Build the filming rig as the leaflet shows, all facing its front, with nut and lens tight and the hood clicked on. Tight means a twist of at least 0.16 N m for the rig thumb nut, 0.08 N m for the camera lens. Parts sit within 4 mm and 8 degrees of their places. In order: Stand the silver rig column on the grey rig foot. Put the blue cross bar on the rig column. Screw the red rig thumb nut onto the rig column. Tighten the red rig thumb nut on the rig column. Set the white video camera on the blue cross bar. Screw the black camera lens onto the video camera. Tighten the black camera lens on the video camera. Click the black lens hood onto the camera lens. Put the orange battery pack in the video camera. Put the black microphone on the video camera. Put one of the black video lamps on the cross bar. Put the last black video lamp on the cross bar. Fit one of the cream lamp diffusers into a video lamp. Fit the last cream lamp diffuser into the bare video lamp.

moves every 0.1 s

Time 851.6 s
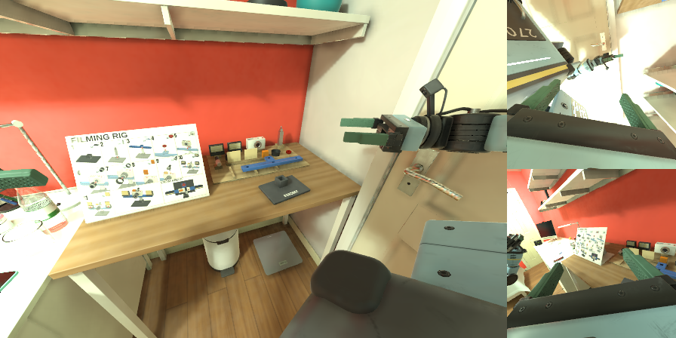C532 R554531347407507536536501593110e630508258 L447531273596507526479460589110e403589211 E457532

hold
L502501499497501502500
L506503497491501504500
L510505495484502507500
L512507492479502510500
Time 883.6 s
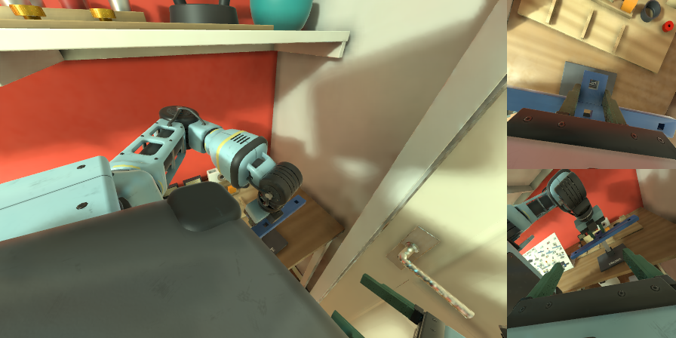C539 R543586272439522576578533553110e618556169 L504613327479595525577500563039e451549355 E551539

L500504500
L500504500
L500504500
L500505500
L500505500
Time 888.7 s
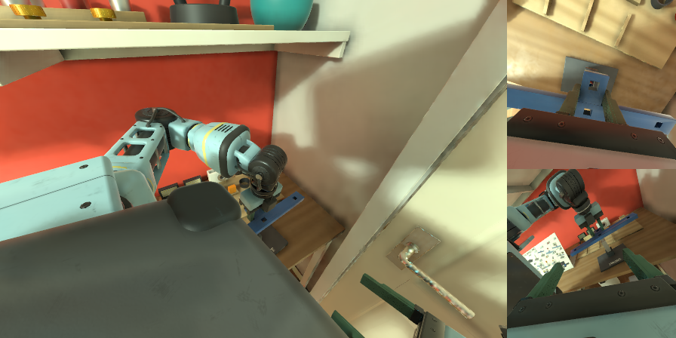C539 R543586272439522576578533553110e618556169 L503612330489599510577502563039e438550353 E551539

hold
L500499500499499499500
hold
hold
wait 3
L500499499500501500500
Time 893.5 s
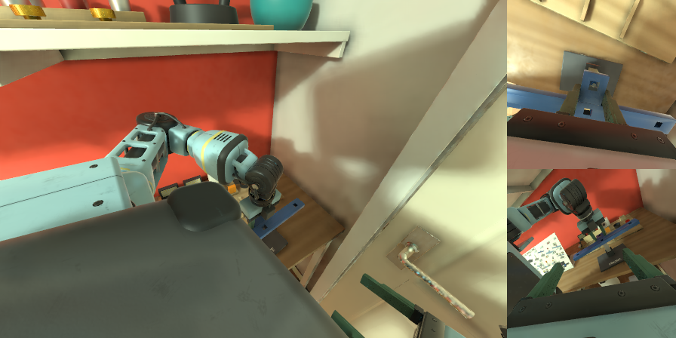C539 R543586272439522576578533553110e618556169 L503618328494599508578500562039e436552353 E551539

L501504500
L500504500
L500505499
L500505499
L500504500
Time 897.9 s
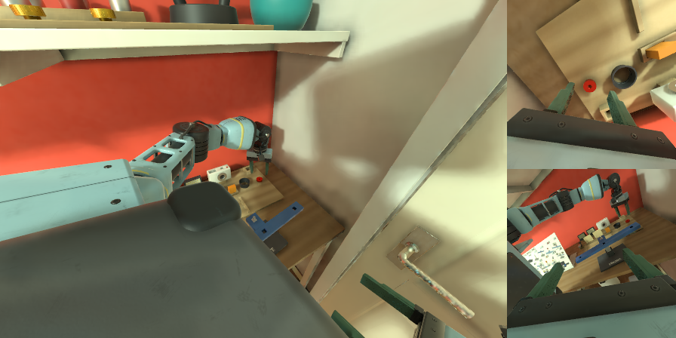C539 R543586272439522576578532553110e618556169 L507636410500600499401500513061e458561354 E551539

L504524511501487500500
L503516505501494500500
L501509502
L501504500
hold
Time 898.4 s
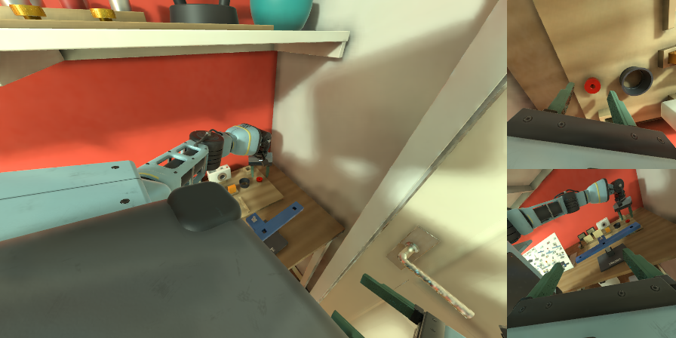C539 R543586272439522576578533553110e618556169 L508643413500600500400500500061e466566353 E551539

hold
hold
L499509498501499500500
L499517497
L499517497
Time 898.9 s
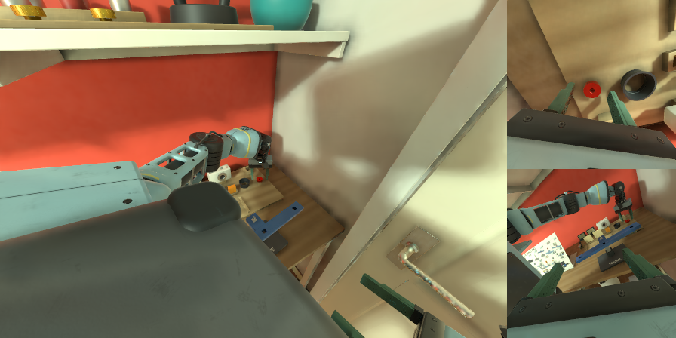C539 R543586272439522576578533553110e618556169 L508647412500600501400500500061e465568352 E551539

L500511499
L500506500
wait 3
L500500500500500500460
L500500500500500500460
L500500500500500500460
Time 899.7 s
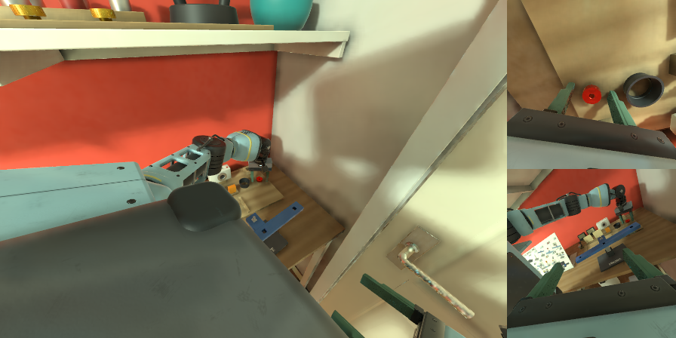C539 R543586272439522576578533553110e618556169 L508650412500600501400500500061e467569352 E551539

hold
hold
L500500500500500500460
L500500500500500500467
hold
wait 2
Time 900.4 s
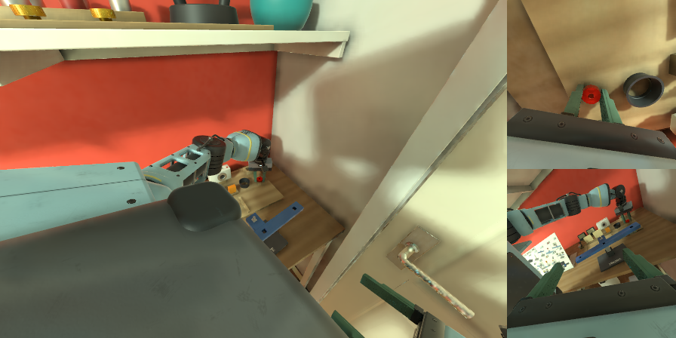C539 R543586272439522576578533553110e618556169 L508650412500600501400500500030e467569352 E551539

L500493499
L501483499
L505473493501500500500
L513467482
L520465472
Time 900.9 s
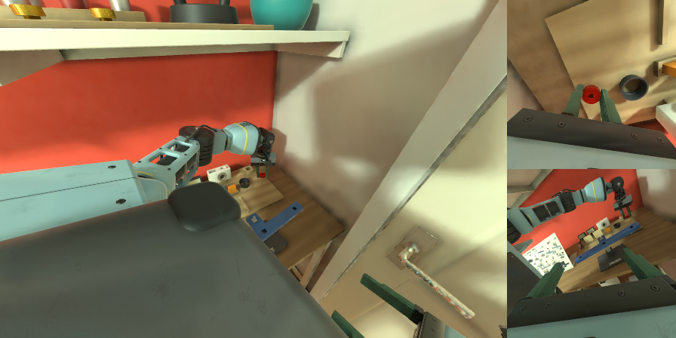C539 R543586272439522576578533553110e618556169 L512638407500600502400500500030e459563354 E551539

L524469464
L523475464
L518480469
L512486477498500500500
L507492486
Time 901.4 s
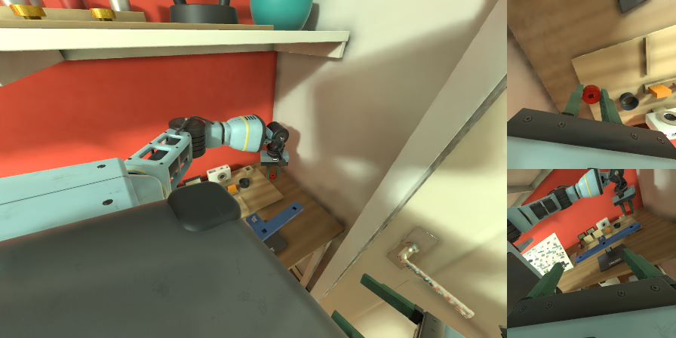C539 R543586272439522576578533553110e618556169 L522626391500600501400500500030e455557355 E551539

L504496493
hold
hold
hold
B496501503
B483502513
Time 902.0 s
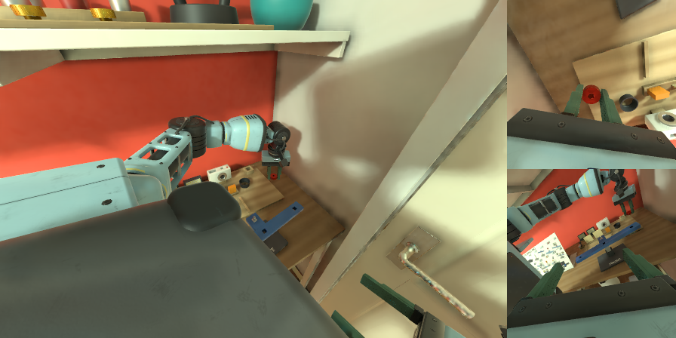C539 R542586272439522576578533553110e618556169 L522626389500600500400500500030e454556355 E551539

B468504525
B458506532
B458506532
B467504524
B484502512
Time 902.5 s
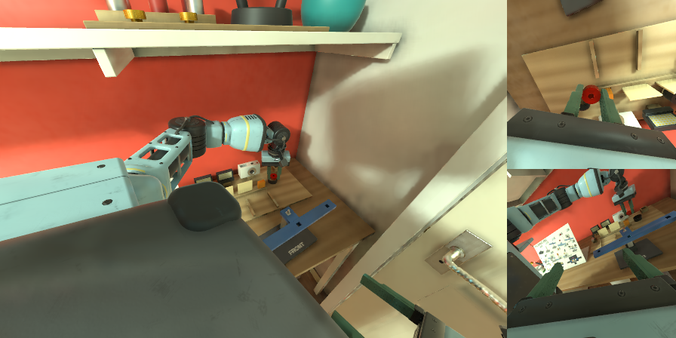C539 R543586272440522577579532553110e620556169 L523625390501600501400501500030e457557355 E551539

hold
hold
hold
hold
hold
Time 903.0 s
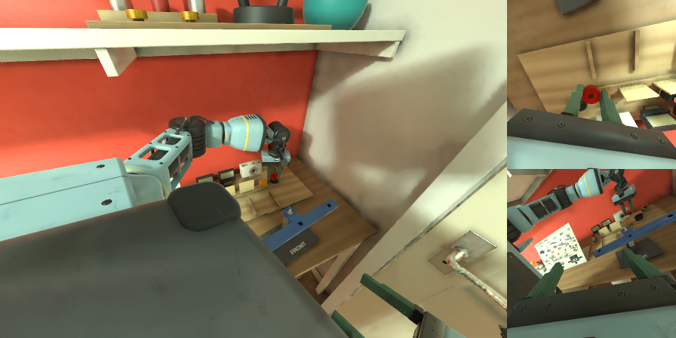C539 R543586272439522576578533553110e618556169 L522626389500600500400500500030e455556355 E551539

hold
hold
hold
hold
L501497493500495500500
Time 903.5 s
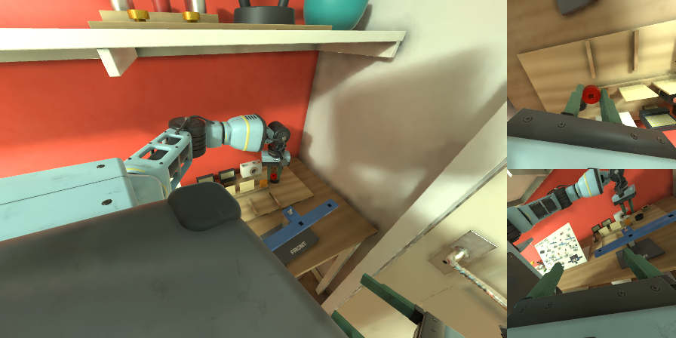C539 R543586272439522576578533553110e618556169 L522626389500600500400500500030e455556355 E551539

L504493484499490501500
L506488473499486501500
L507484463499482502500
L508481456499479502500
L509479451499479501500
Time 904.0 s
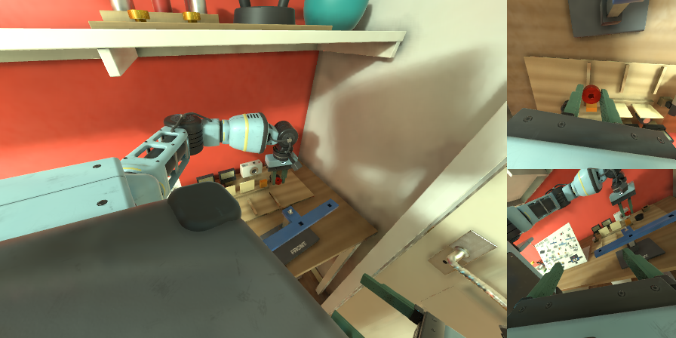C539 R543586272439522576578533553110e618556169 L526619373498600499404498471030e452554355 E551539

L509479448500480501500
L508480448500480501500
L507483449500480500500e506493501
L506487453501480499500e508493500
L505494462501482499500
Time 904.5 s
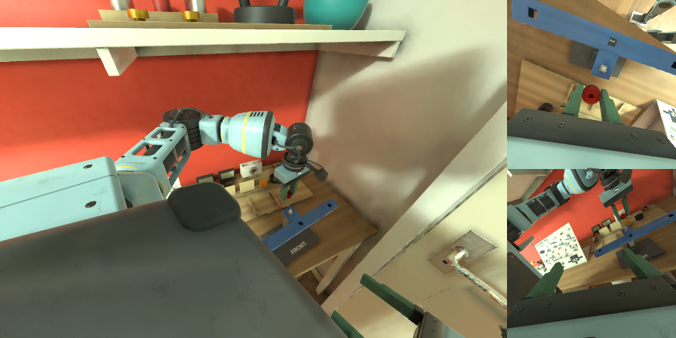C539 R543586272439522576578533553110e618556169 L530609346499600500422499437030e454551355 E551539

L504501474501486500500
L501507486500492500500
L501506495500497500500
L500504499500499500500
hold
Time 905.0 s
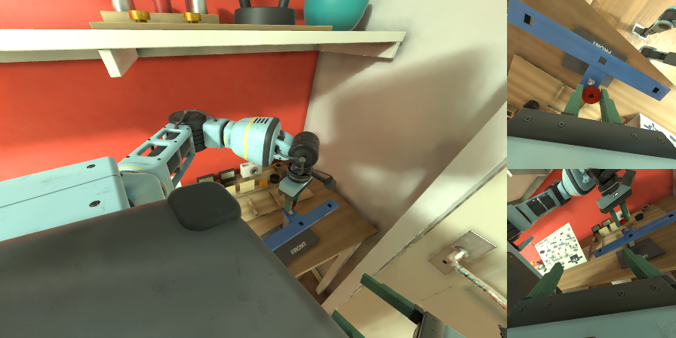C539 R543586272439522576578533553110e618556169 L531611338499600501432500427030e457552355 E551539

hold
hold
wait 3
L501501500
L502502499
L502502499
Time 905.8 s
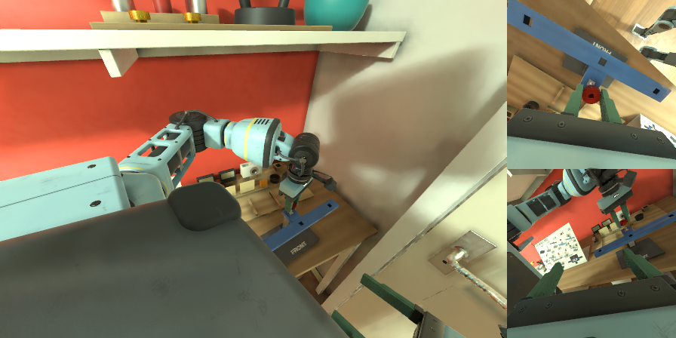C539 R543586272439522576578533553110e618556169 L532612338499600501432500427030e457552355 E551539

L503502499
L502503499
L501504499
L500504500
L500504500
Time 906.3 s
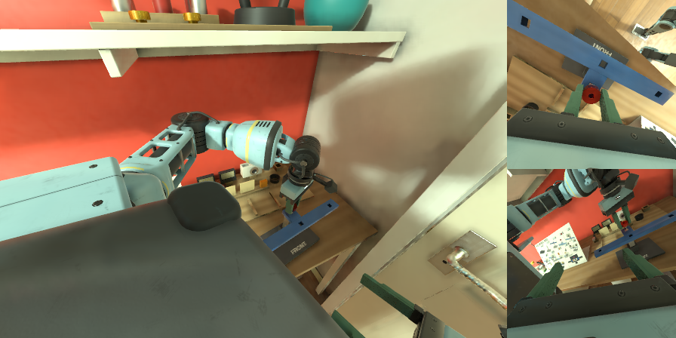C539 R543586272439522576578533553110e618556169 L532613338499600501432500427030e458553355 E551539

L500504500
L501504500
L501504500
L500504500
L500504500
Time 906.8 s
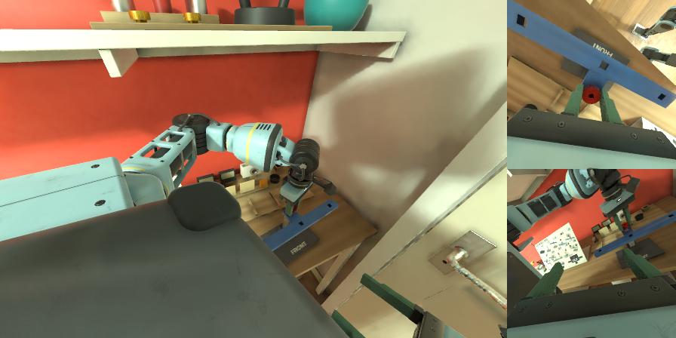C539 R543586272439522576578533553110e618556169 L533616338499600501432500427030e458554355 E551539

L500503500
L500502500
L500502500
L500502500
L500502500
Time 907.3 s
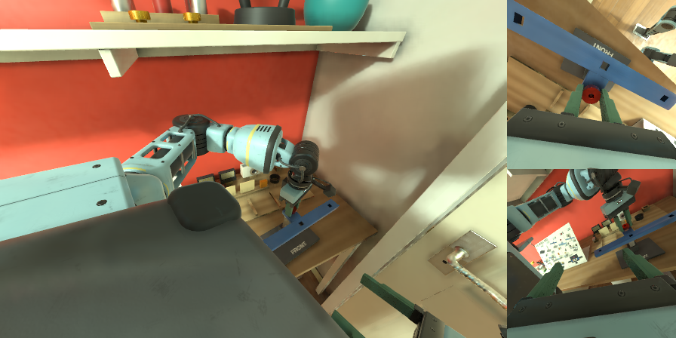C539 R543586272439522576578533553110e618556169 L533617338499600501432500427030e458555355 E551539

hold
hold
L500501499500513500500
L500501499500529500500
L500501499499542501500
L500501500499550501500e500496501
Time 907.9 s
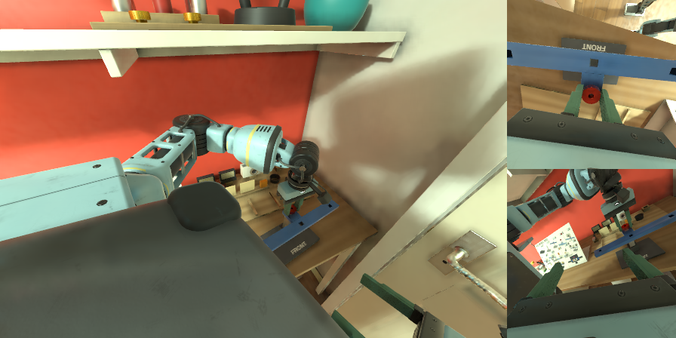C539 R543586272439522576578533553110e618556169 L532617338499600501406499466030e458555355 E551539

L500501500499554500500
L500501500499555500500
L500501500500555500500
L500501500500555500500e500497500
L501501500499555500500
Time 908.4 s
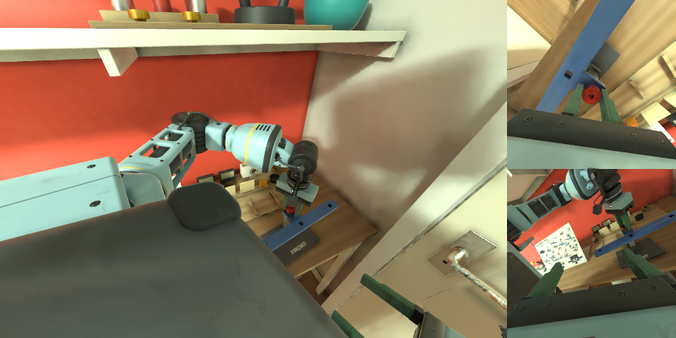C539 R543586272439522576578533553110e618556169 L532617338499600501423498564030e458553355 E551539

L501501500499555500500
L501501500500555500500
L501501500499555500500e500497500
L501501500499554500500
L501501499499554500500
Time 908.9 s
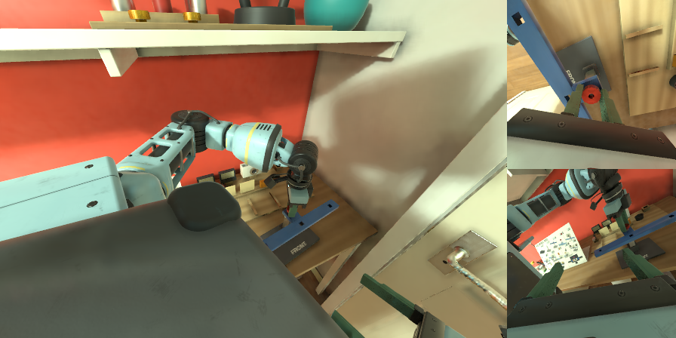C539 R543586272439522576578533553110e618556169 L532617338499600501516499599030e458552355 E551539

L502501499499555500500
L502501499499555500500e502497500
L502501499499555500500
L502501498499555500500
L501501498499554500500
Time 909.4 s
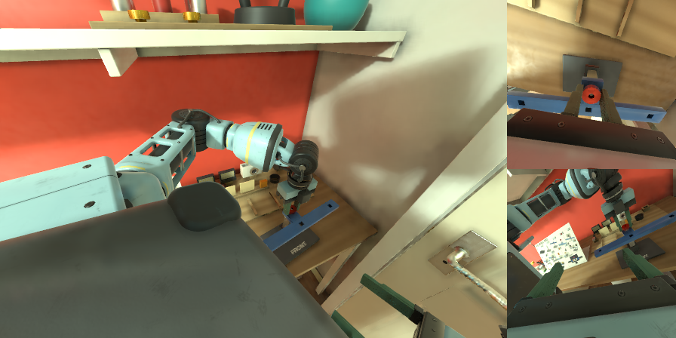C539 R543586272439522576578533553110e618556169 L532617338499600501593501536030e458551355 E551539

L501501498499554500500e501497500
L501501498499555500500
L501502498499555500500
L501501498499555500500
L501501498499553500500
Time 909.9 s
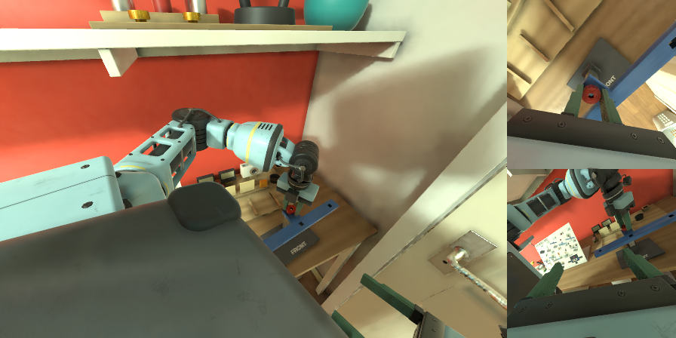C539 R543586272439522576578533553110e618556169 L532617338499600502578502438030e459551355 E551539

L501501498499543500500e501497500
L501501498499531500500
L501501498499516500500
L501501498499505500500
hold
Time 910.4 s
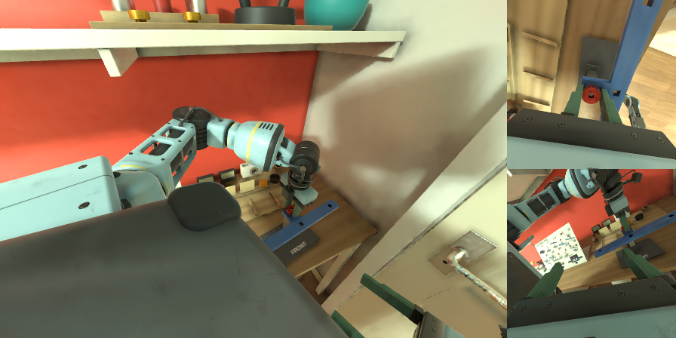C539 R543586272439522576578533553110e618556169 L532617338498600502548502413030e459550355 E551539

hold
L500500500500500500500
hold
hold
hold
L500500500500500500500
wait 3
L500500500500500500513
hold
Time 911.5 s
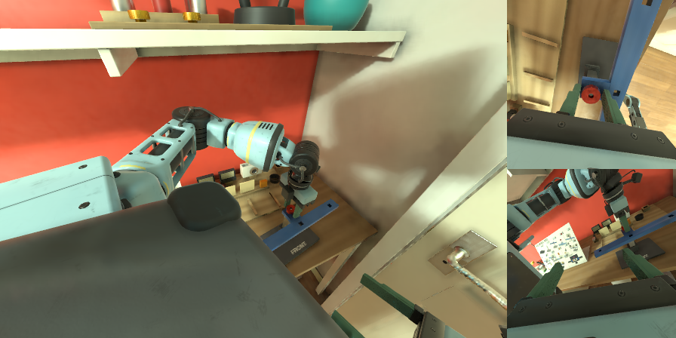C539 R543586272439522576578532553110e618556169 L532617338498600502548502412039e459550355 E551539

hold
hold
L500500500500497500500
L500500499500484499500
L500500499500470499500
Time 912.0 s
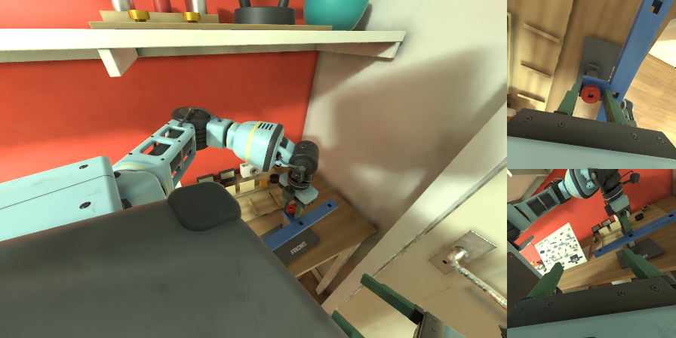C539 R543586272439522576578533553110e618556169 L532617338499600501562502422043e459550355 E551539

L500500499500458499500
L500500500500450499500
L500499500500446500500e500499500
L500499500501445500500
L501500499501445499500
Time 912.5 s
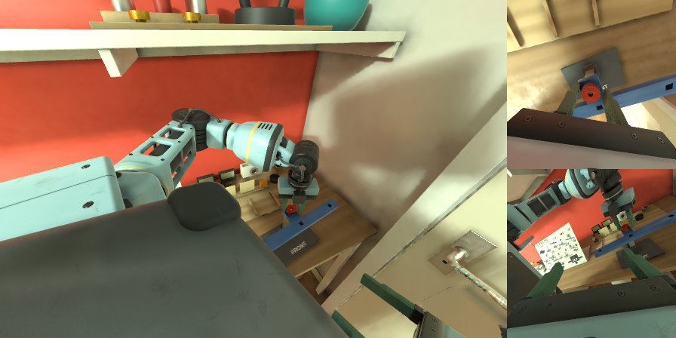C539 R543586272439522576578533553110e618556169 L532617338499600501600501508043e459551355 E551539

L500501499501445499500
L500500500500445499500e500500500
L500500500500445499500
L500500500501445500500
L500500500501445500500
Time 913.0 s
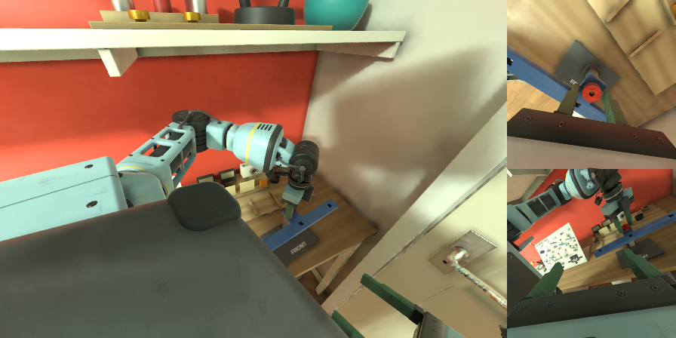C539 R543586272439522576578533553110e618556169 L532617338499600501543499590043e458552355 E551539

L500500500501445499500e499500500
L500500500500445499500
L500500500500445499500
L500500500501445500500
L499500500501445500500e500499500
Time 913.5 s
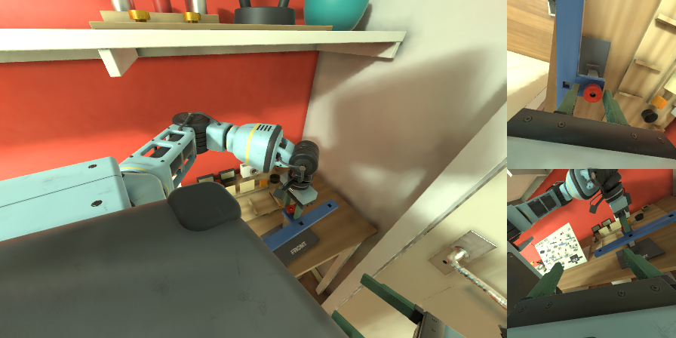C539 R543586272439522576578533553110e618556169 L532617338499600501443498582043e458553355 E551539

L500500500501445499500
L500500500501445499500
L500501500500445500500
L501499500500445499500e500500500
L500500500501445499500
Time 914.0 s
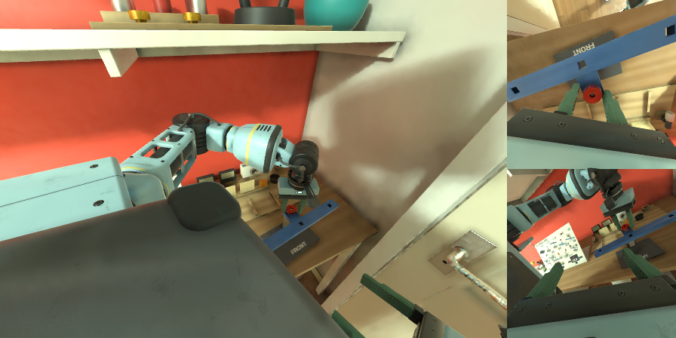C539 R543586272439522576578533553110e618556169 L533617338499600501400500492043e458554355 E551539

L500500500501445500500
L500500500500448500500
L500500500500461499500
L500500500500475500500e498498501
L499500500500488500500
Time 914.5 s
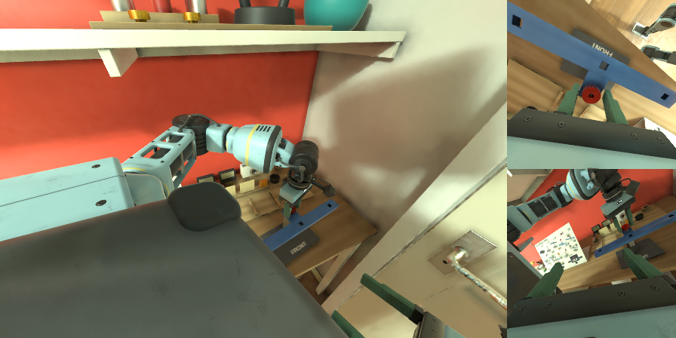C539 R543586272439522576578533553110e618556169 L532617338499600501432500427043e458554355 E551539

hold
hold
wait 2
L500501500500501501460
L500501500500501501460
L500500500500500500460
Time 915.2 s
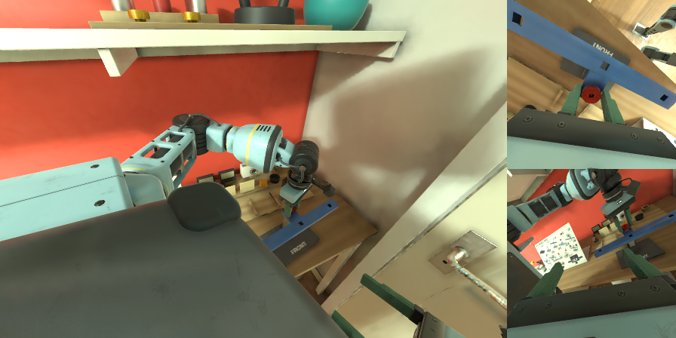C539 R543586272439522576578533553110e618556169 L532617338499600501432500427031e458554355 E551539

L500500500500500500468
L500500500500502500500
L500500500500513500500
L500500500499527500500
L500500500499541500500
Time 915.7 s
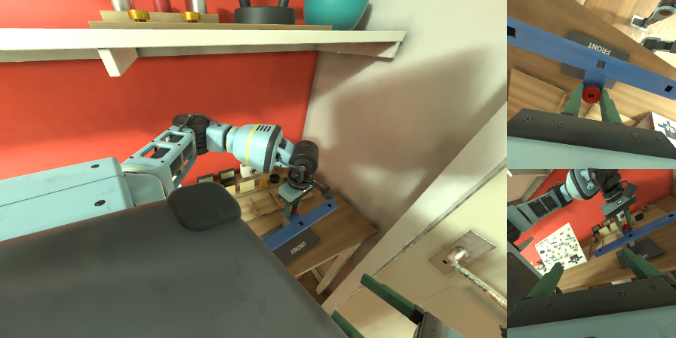C539 R543586272439522576578533553110e618556169 L532617338499600501418499443031e458554355 E551539

L500500500499550500500
L500500500499554500500e500496500
L501500500499555500500
L501500500500555500500
L501500500499554500500
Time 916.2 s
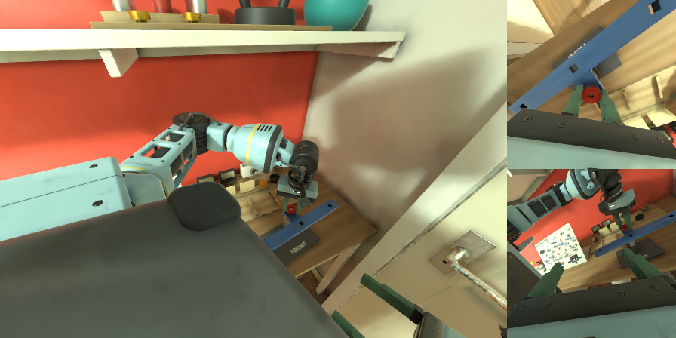C539 R543586272439522576578533553110e618556169 L532617338498600501408498538031e458554355 E551539

L501500500499554500500e498497501
L501500500499555500500
L501500500499555500500
L501500500499555499500
L501500499499555500500e499496500
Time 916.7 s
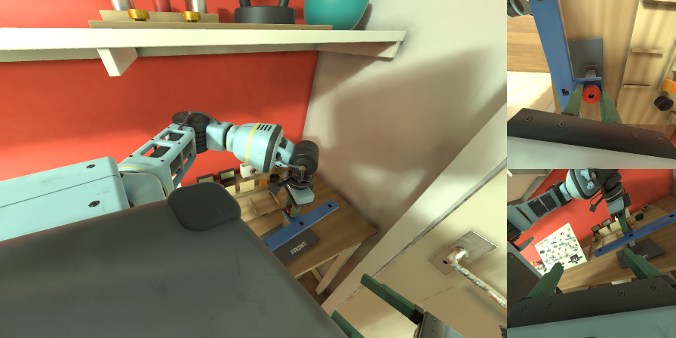C539 R543586272439522576578532553110e618556169 L532617338498600501486498599031e458553355 E551539

L501500499499555500500
L501500499498554500500
L501500499499554500500
L501500498499555500500e501497500
L501500498499555501500
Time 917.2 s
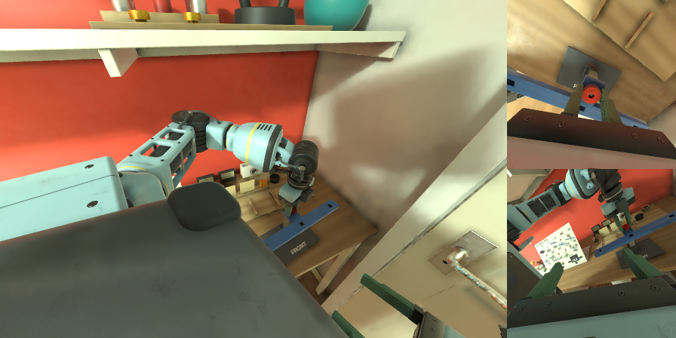C539 R543586272439522576578533553110e618556169 L532617338499600501578500562031e458552355 E551539

L501500498499555500500
L501500498499555500500
L500500498499555500500e501497500
L500500498499555501500
L500500498499554501500
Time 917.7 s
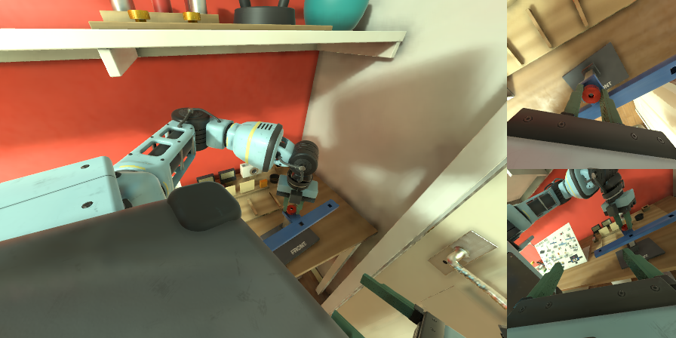C539 R543586272439522576578533553110e618556169 L532617338499600501593502464031e459551355 E551539

L500500498499552500500
L500500499499543500500
L500500499499531501500
L500500499499517500500e501496500
hold
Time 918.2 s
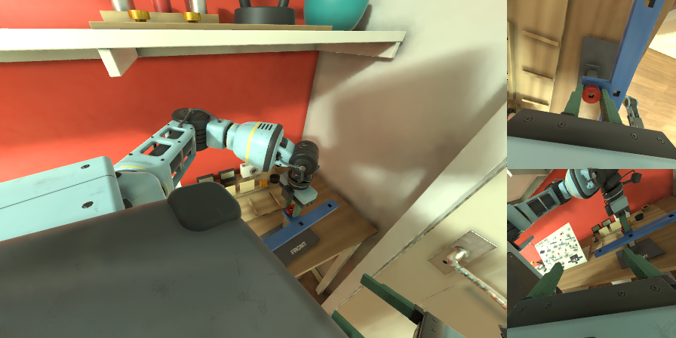C539 R543586272439522576578533553110e618556169 L532617338499600501549501413031e458550355 E551539

hold
L500500499500500500513
hold
hold
hold
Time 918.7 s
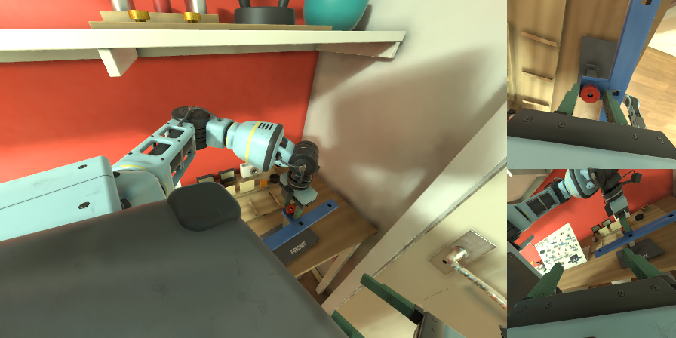C539 R543586272439522576578533553110e618556169 L532617338499600501548502412044e459550355 E551539

L500500500500498500500
L500500500500486500500
L500500500500472500500
L500500500500459500500
L500500500501450500500
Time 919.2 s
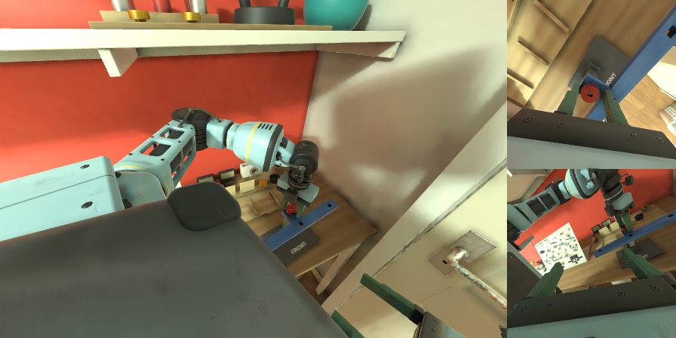C539 R543586272439522576578533553110e618556169 L532617338499600501584502446044e459551355 E551539

L500500501501446499500
L500500500501445499500e499499500
L500500500500445499500
L500500500500445499500
L500500500501445500500
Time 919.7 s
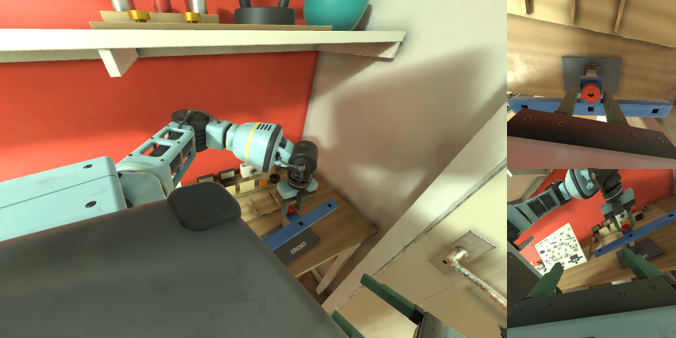C539 R543586272439522576578533553110e618556169 L532617338499600501589500546044e458552355 E551539

L500500500501445500500e501500500
L500500500501445500500
L500500500501445499500
L500500500501446499500
L500500500500445500500e500500500
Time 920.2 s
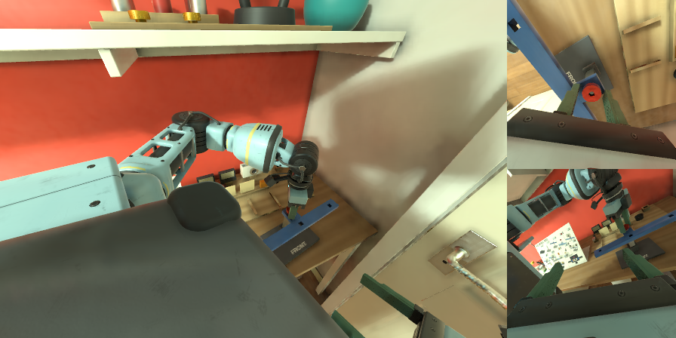C539 R543586272439522576578533553110e618556169 L532617338499600501505499600044e458553355 E551539

L500500500500445500500
L500500500501445499500
L500500500501445499500
L500500500501445500500e501500500
L500500500501445500500
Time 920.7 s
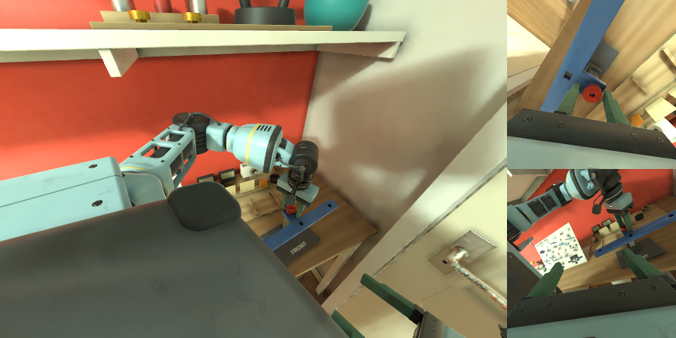C539 R543586272439522576578533553110e618556169 L532617338499600501416498554044e458553355 E551539

L500500500501445500500
L500500500500445499500
L500500500501445499500e500500500
L500500500501445500500
L501500500500447500500
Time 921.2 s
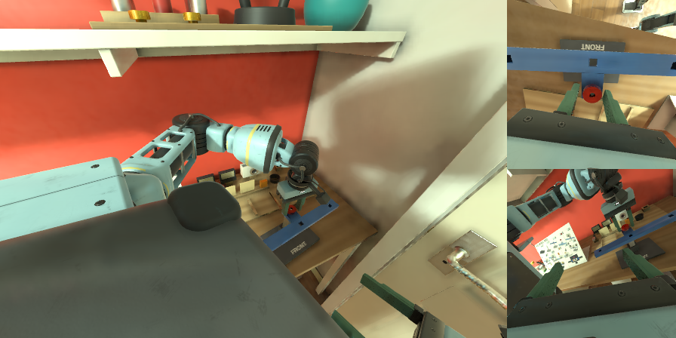C539 R543586272439522576578533553110e618556169 L532617338499600501407500463044e458554355 E551539

L500501500500460500500
L500500500501474500460
L500499500500487500460
L500500500500496500463
L500500500
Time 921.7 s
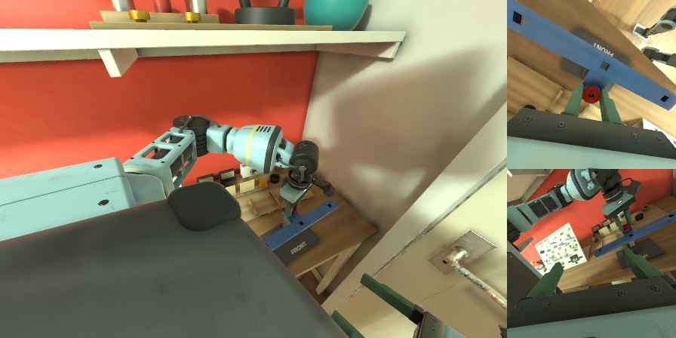C539 R543586272439522576578533553110e618556169 L532617338499600501432500427030e458555355 E551539

L500500500500503500500
L500500500500514500500e500496501
L500500500499527500500
L500500500499540500500
L500500500499550500500
